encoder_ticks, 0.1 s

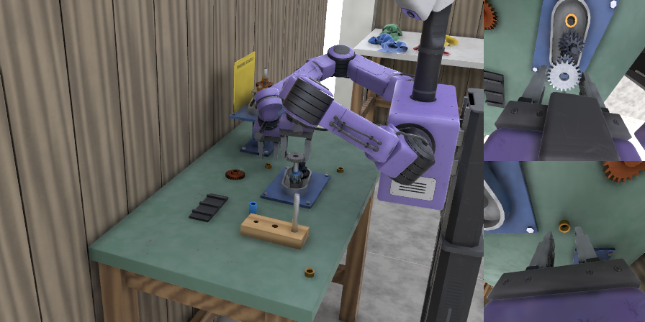R joints 107 31 68 98 62 105 -65, 504 -145 51, 2 -24 -97, 100 10 0, 38. L joints 125 26 69 116 -39 -80 14, 384 7 134, 0 -12 -99, -100 -4 0, 59. Torso joints 715. Base. Camera 96 1508 807, 26 -87 -42, -95 -30 2
3260,2396,2818,3161,2756,3243,1310,38,3471,2346,2836,3362,1606,1142,2211,59,715,0,0,2048

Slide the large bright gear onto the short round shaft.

3261,2396,2819,3162,2755,3243,1312,38,3472,2343,2837,3365,1605,1145,2215,54,715,0,0,2048
